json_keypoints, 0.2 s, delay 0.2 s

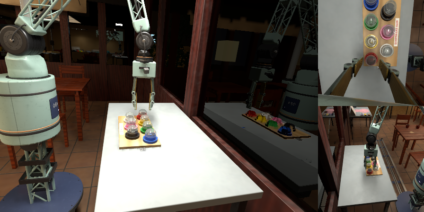R 630 -151 79, 1 0 -100, -99 14 -1, 68. Base. Camera 482 -1079 385, 24 92 -31, 97 -23 7
{"arm": {"points": [628.7, -150.9, 199.4, 673.4, -157.3, 79.8, 586.0, -144.6, 79.0]}, "base": [0.0, 0.0, 0.000]}

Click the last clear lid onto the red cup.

{"arm": {"points": [612.2, -147.3, 281.7, 655.6, -153.2, 161.5, 568.3, -140.5, 161.8]}, "base": [0.0, -0.2, 0.000]}
